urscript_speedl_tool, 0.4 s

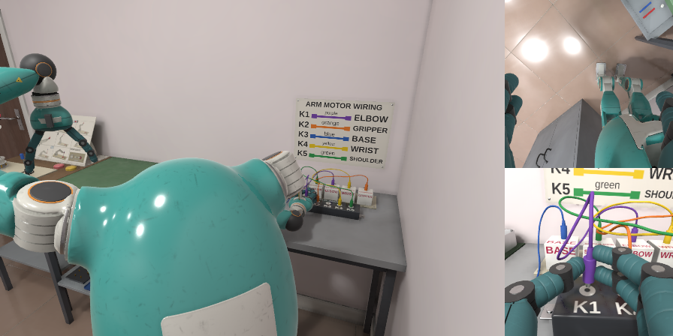R 216 551 1131, 35 -1 94, 93 -10 -35, 5, tips 0 -11 144, 12 11 146, -12 11 146. L -509 274 763, 0 100 0, 91 0 42, 126, tips 0 75 145, 12 -74 147, -12 -74 147. Base. Camera 1453, 0 36 93, 100 1 0

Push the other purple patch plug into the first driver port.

speedl(in_tool([-0.007, -0.003, 0.033, 0.00, 0.00, 0.00]), a=5) # right
rq_move(255) # right
set_thumb([0.000, 0.000, 0.000]) # right
set_index([0.000, 0.000, 0.000]) # right
set_middle([0.000, 0.000, 0.000]) # right
speedl(in_tool([0.000, 0.000, 0.000, 0.00, 0.00, 0.00]), a=5) # left
rq_move(0) # left
set_thumb([0.000, 0.000, 0.000]) # left
set_index([0.000, 0.000, 0.000]) # left
set_middle([0.000, 0.000, 0.000]) # left
set_base([0.000, 0.000, 0.000])
